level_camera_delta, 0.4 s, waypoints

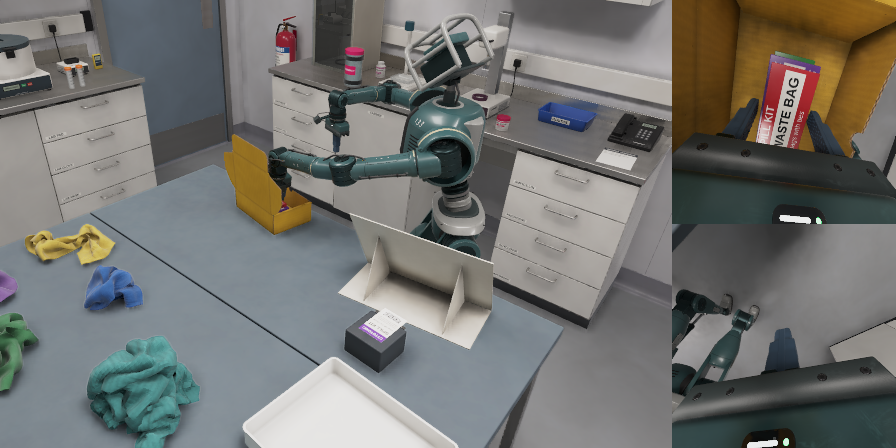R 39 868 1984, 1 100 0, -54 0 84, 0. L -195 980 1725, -15 97 17, 76 0 65, 69. Base. Camera 1028, 2 53 85, 100 -4 0

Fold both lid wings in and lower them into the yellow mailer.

R500500500500500500501 L500490500500500500509 B500500500
